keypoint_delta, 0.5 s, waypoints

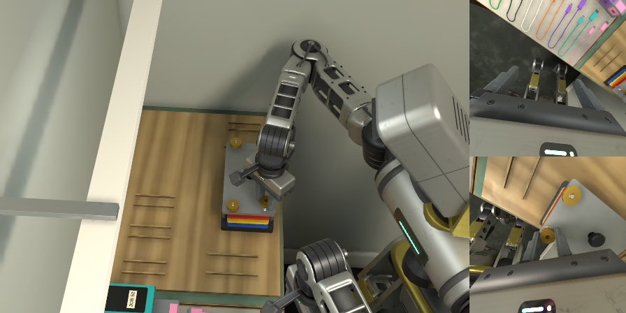R 118 1164 853, 0 100 0, -67 0 74, 27. L 163 1028 487, 0 100 0, -31 0 95, 110. Base. Camera 2103, 3 76 65, 100 -4 0

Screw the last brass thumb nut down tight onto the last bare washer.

R500516500483500519518500481 L500500500 B500500500
